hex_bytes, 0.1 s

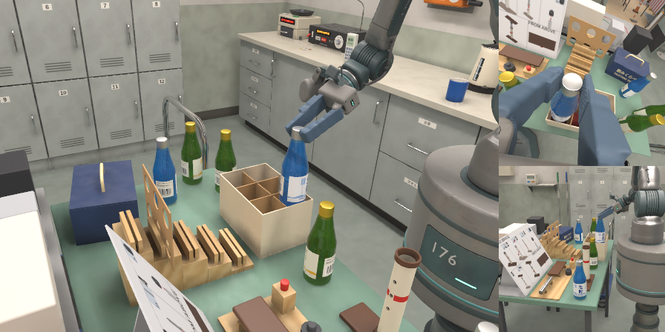R 108 339 827, -72 53 -44, -54 -2 84, 29. Base. Camera 628, 1 46 89, 100 -3 0

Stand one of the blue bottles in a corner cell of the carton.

7847FF856800800800FF1800800800
